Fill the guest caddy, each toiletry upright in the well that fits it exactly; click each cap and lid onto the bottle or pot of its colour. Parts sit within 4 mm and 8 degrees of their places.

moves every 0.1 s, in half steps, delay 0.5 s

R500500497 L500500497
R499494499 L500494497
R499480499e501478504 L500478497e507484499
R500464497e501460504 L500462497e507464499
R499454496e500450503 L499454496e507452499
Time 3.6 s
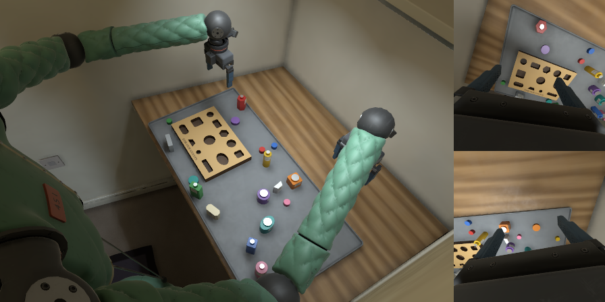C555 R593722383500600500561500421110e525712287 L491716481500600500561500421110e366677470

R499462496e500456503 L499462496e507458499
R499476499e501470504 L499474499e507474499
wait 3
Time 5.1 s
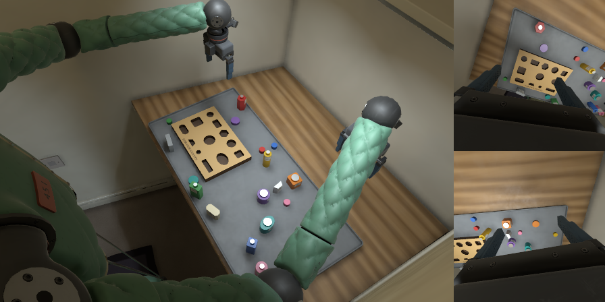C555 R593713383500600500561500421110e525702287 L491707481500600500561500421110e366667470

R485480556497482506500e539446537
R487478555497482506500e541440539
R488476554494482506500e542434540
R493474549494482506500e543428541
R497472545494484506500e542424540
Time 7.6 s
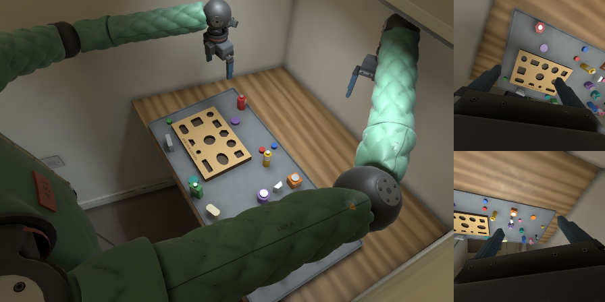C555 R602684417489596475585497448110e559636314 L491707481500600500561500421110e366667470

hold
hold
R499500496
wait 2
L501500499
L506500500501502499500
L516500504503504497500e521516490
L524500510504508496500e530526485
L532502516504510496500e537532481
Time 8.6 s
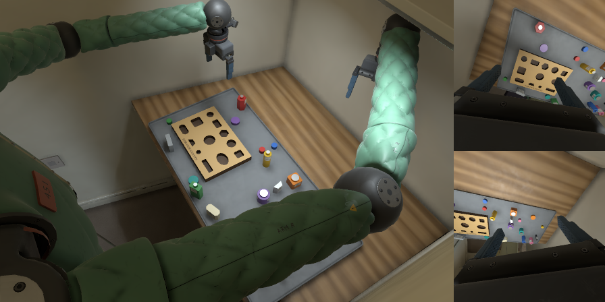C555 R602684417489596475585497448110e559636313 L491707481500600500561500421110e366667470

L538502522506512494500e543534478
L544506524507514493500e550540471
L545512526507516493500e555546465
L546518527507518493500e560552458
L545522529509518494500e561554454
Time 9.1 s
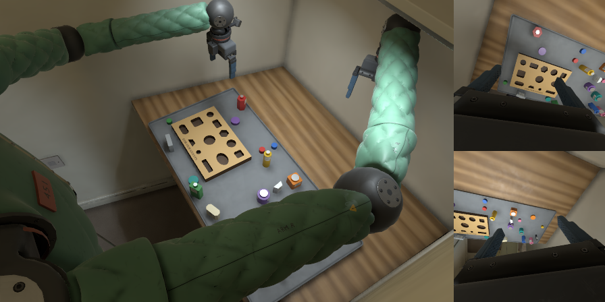C555 R602684416489596475585497448110e559636313 L494707483502600501558500418110e369669469

L541530530507520496500e564554448
L534538526507520499500e566554444
L528548523506520500500e566554438
L522558517503518503500e564554434
L515562513501518504500e561548434
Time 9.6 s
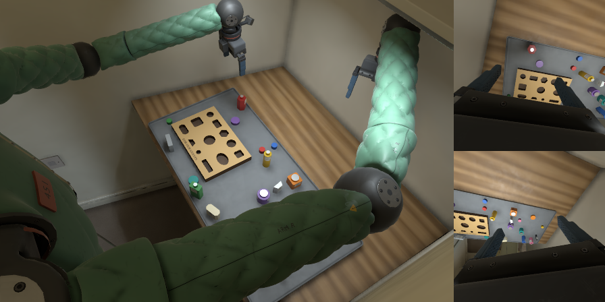C555 R602684417489596475585497448110e559636313 L506710491508600505546501411110e379680461

L510570504501518507500e557546433
L504574499501518507500e554542433
L500574492499518507500e549536435
L496572484497516508500e544530440
L494568483497514508500e540524447
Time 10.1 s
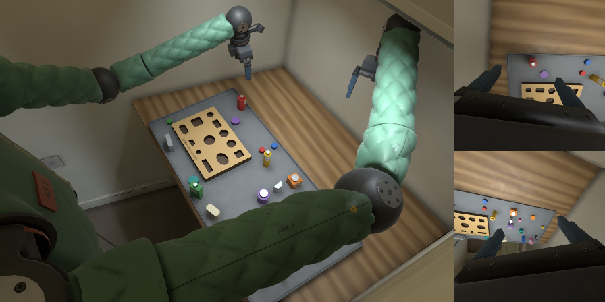C555 R602684416489596475585497448110e559636313 L514721497509599507531503405110e394694447

L493560482496512507500e534520455
L493550482497510506500e529514463
L493538484499508504500e523510472
L496524487497506503500e519504482
L497512494499504501500e514498494
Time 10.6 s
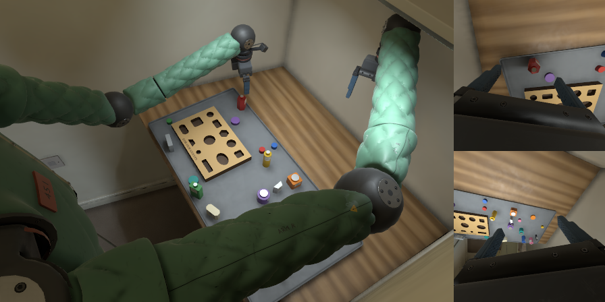C555 R602684416489596475585497448110e559636313 L515738497505600503516503401110e405704430

hold
L499500499
hold
hold
hold
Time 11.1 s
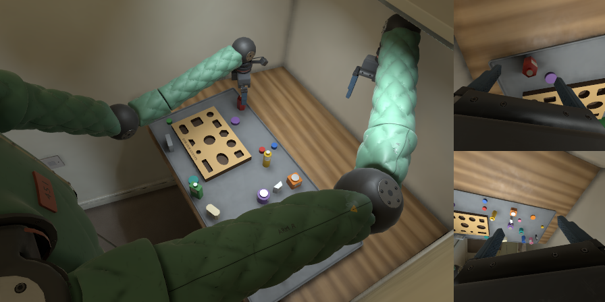C555 R602684416489596475585497448110e559636313 L513750493500600499508499400110e410709421

hold
L497498497
hold
hold
hold
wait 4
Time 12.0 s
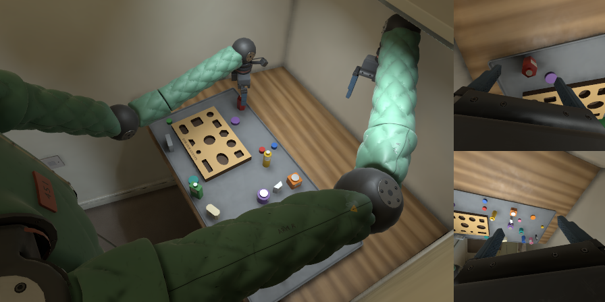C555 R602684416489596475585497448110e559636313 L513750493500600500507500400110e410709420

hold
L499514499500494500460
L501530499500490500460
L501540499500492500460
L500540500500496500460
L497536500500498500476
L497524497501500499475
L499514499
hold
L499500499
hold
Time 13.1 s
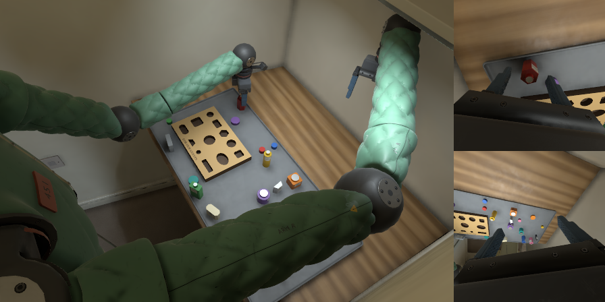C555 R602684416489596475585497448110e559636313 L514756493500600500512500401072e411709419

L499500499500500500461
hold
hold
hold
L499490496
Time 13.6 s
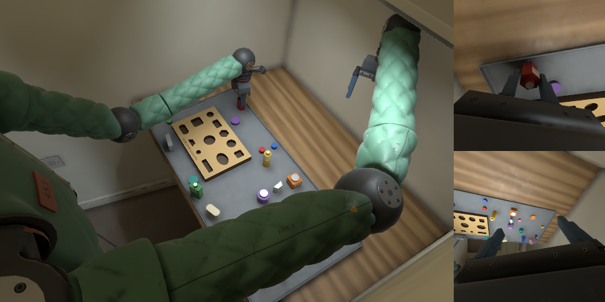C555 R602684416489596475585497448110e559636313 L513761493500600500512500401039e411710419

L497476494
L492460483500502500500
L482450464
L471450439500504500500
L461458418500508500500
L456470403499510501500
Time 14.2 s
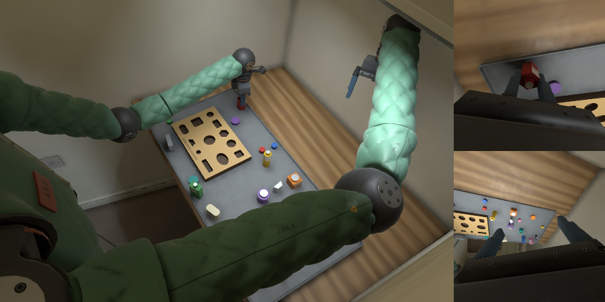C555 R602684416489596475585497448110e559636313 L513761493500600500512500401033e411710419

L453480401499508501500
L453490401499508501500
L454498402499508501500
L461508418499508501500e462526456
L471522436
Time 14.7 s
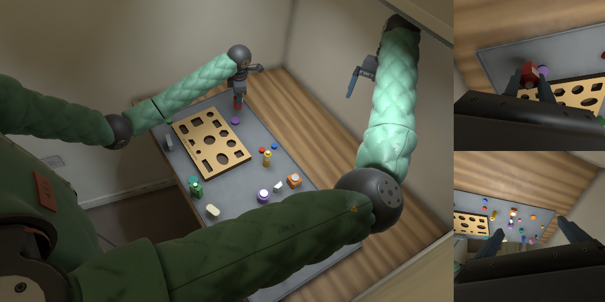C555 R602684416489596475585497448110e559636313 L508749482501600501509501400033e403716414

L482530459500504500500
L490530482
L497522494
L499512499
hold
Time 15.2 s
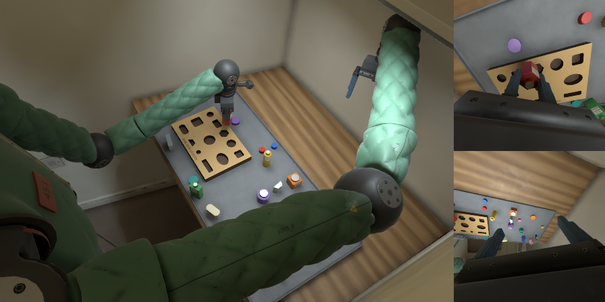C555 R602684416489596475585497448110e559636313 L497747458500600500502500400033e389725402

R497498497 L499500499
hold
hold
hold
L499504499
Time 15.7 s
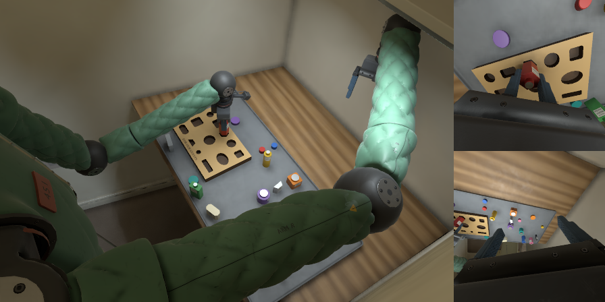C555 R602684416489596475585497448110e559636313 L495753453500600500500500400033e385727398

L497508497500502500500
L497512497
L499510499
L500510500
L499512499
L499512499
L499512499
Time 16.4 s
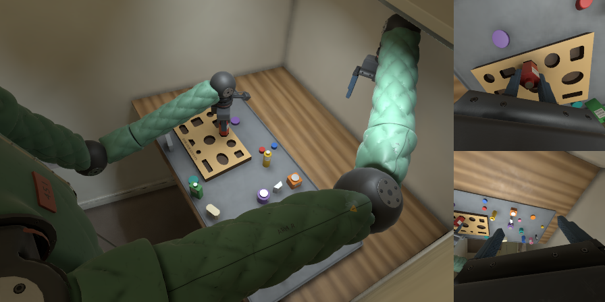C555 R602684416489596475585497448110e559636313 L495754453500600500499500400033e384727398

L499510499
L499510499
L499510499
L499510499
L499508499
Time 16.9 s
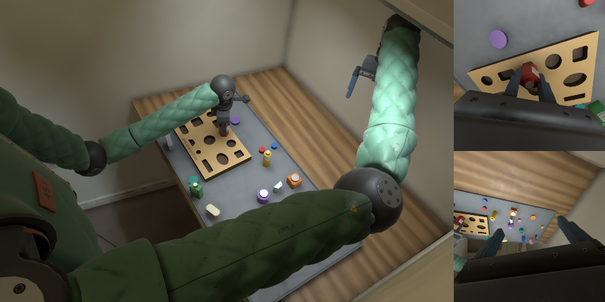C555 R602684416489596475585497448110e559636313 L495757453500600500499500400033e384727397

hold
hold
L499500499
hold
hold
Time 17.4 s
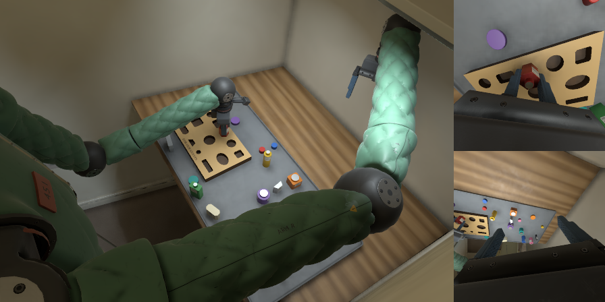C555 R602684416489596475585497448110e559636313 L495760453500600500499500400033e383727397

hold
L499500499500500500515
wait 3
L499492499
L499476499
L506458494
L519442485
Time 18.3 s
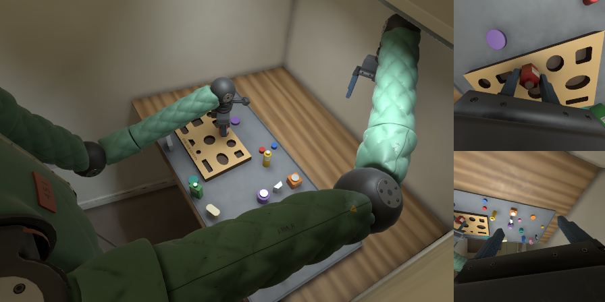C555 R602684416489596475585497448110e559636313 L495760453500600500499500400048e383727397

L536436468500502500500
L556442451
L573454437499502501505
L583464430500502500500
L584472429500504500500
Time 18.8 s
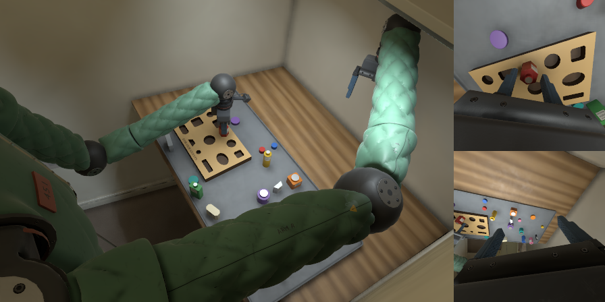C555 R602684416489596475585497448110e559636313 L495754452500600500499500400048e384727398

L583478427
L583482427500502500500e581484468
L578494431500502500500
L570508440
L551528455
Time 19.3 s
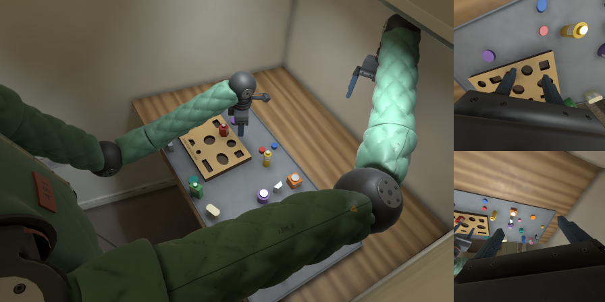C555 R602684416489596475585497448110e559636313 L512741438500600500497500400053e398725396

L530540471
L511536489
L501526496
L497514500
hold
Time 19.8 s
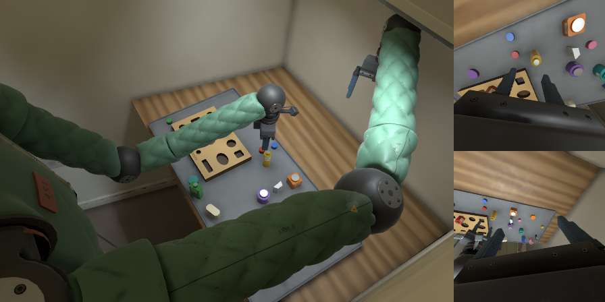C555 R602684416489596476585497448110e559636313 L532740422499600500495500400053e416722388

hold
hold
hold
L499500501
hold
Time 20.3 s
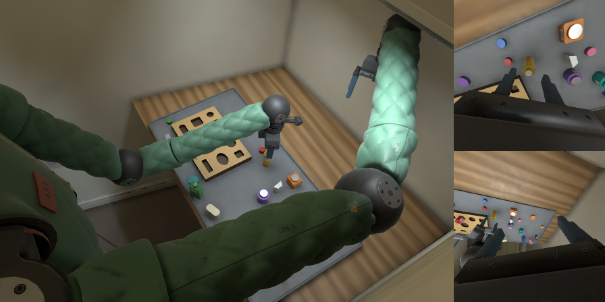C555 R602684416489596476585497448110e559636313 L535747419500600500495500400053e417722385

hold
L497500500
hold
L497500500500502500500
L497502500500510500500
L497502500500518500500
L496504499500524500500
L497504497500524500500
L497512500501518499500
L497520500
L496532499
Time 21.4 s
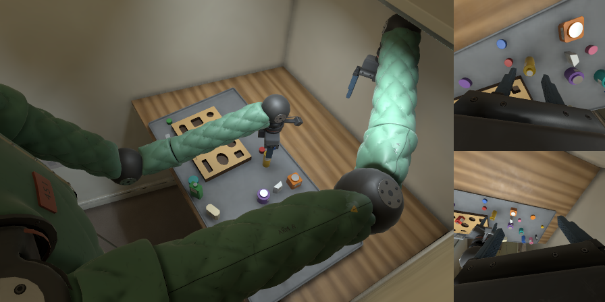C555 R602684416489596476585497448110e559636313 L535747419500600500493500400053e417722386

L499540499
L499538499
L499526499500500500481
L499514499
L497508500
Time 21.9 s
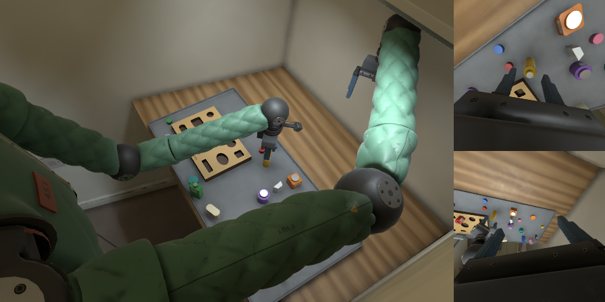C555 R602684416489596476585497448110e559636313 L535750419500600501477501403053e415721390

hold
hold
L499500499499500499466
hold
L499498499500500500500
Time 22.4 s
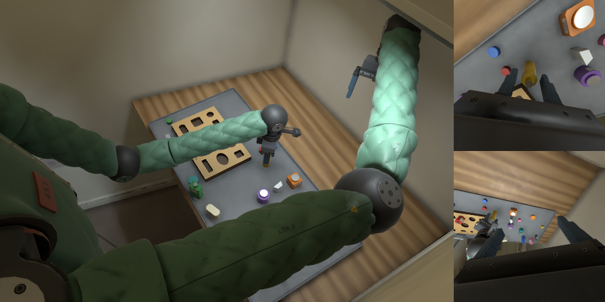C555 R602684416489596476585497448110e559636313 L535757419500600501477500403036e414722389

L497486500
L496470501
L489450511
L477434522500498500500
L461432541500496500500
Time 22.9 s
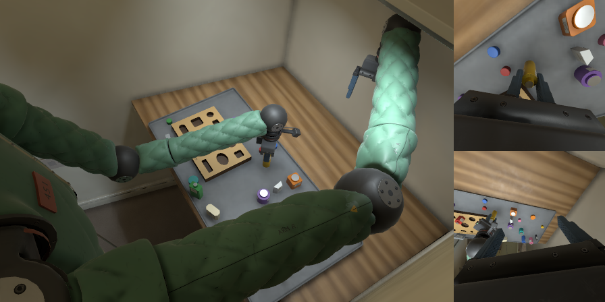C555 R602684416489596476585497448110e559636313 L535758419500600500477500403027e413722389

L449438553500496500500
L436450566500494500500e471500531
L429460573500494500500
L423470579501494499500
L419474583501494496500
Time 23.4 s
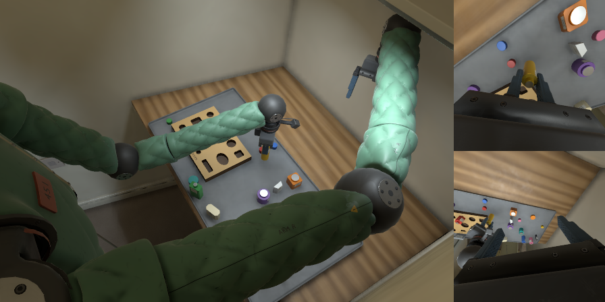C555 R602684416489596476585497448110e559636313 L532746422500600500478500403027e413722391

L417480581501492496500
L420486581501492496500
L417492584501492499500
L417498584500494500500e450494532
L422504583500494503500e457492531
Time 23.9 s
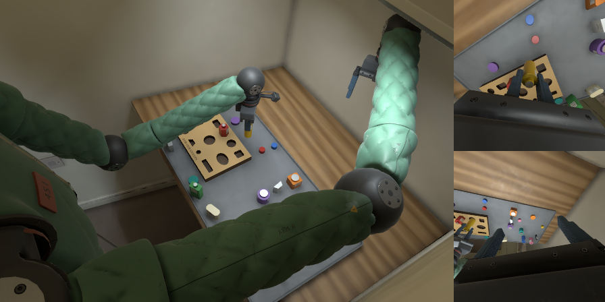C555 R602684416489596476585497448110e559636313 L515735441501600501482501402027e403722400

L429514579499494504500
L437528570499494504500
L449540556499496504500
L461552538499496504500
L477558522
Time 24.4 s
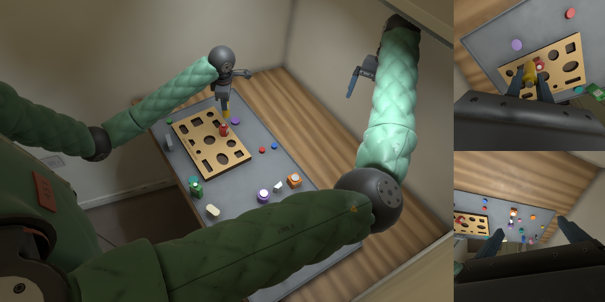C555 R602684416489596475585497448110e559636313 L494733462504600501488502401027e387722408

L487552510
L494538503
L499520499
hold
hold
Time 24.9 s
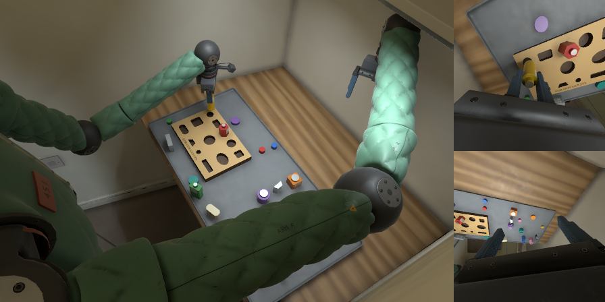C555 R602684416489596475585497448110e559636313 L481742477500600499493499400027e378720414

hold
hold
hold
L500498497
L501498496
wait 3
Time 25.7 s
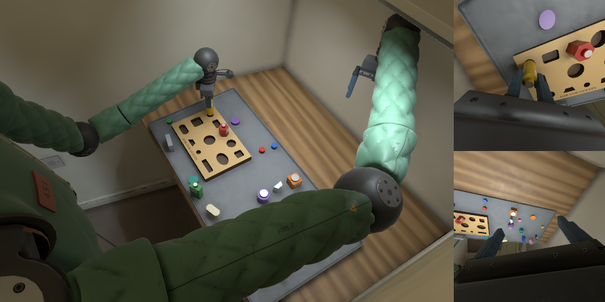C555 R602684416489596475585497448110e559636313 L480749478500600500493500400027e376721413

L499502499503498500500
L496506499
L496508499503496500500
L497510497
L500512497
L499512499
L499512499
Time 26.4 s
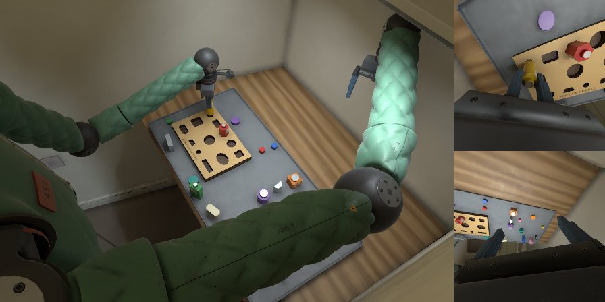C555 R602684416489596475585497448110e559636313 L480749478500600500493500400027e376721412

L499512499
L500512497
L500510497
L499510499
L499510499
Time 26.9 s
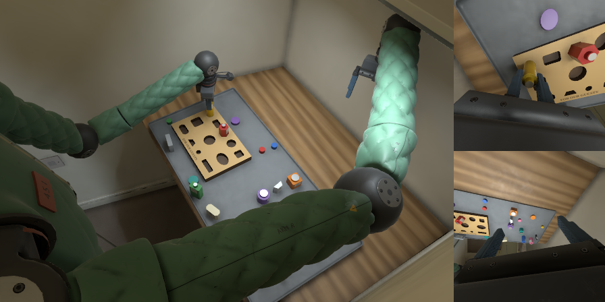C555 R602684416489596475585497448110e559636313 L480752478500600501495501400027e375722412

L499510499
hold
hold
L497502497501500499515
hold
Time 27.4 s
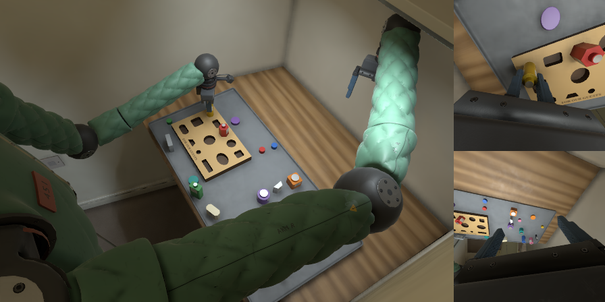C555 R602684416489596475585497448110e559636313 L480755478500600501495501400027e375722411

hold
hold
L500494497e514500500
L500474497499500501500e517498503
L497454494
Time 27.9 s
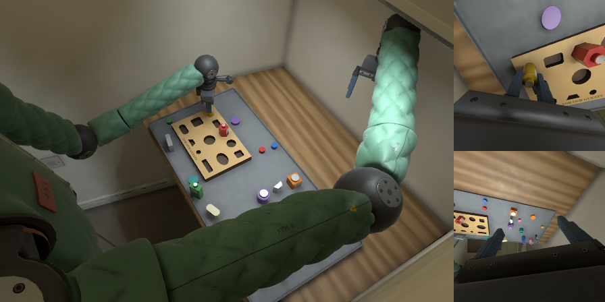C555 R602684416489596475585497448110e559636313 L480756478500600501495502400033e375722411

L489438489499496499500
L475438474499492499500
L454450453500488500500
L434468436499482501540
L421488423499478501540
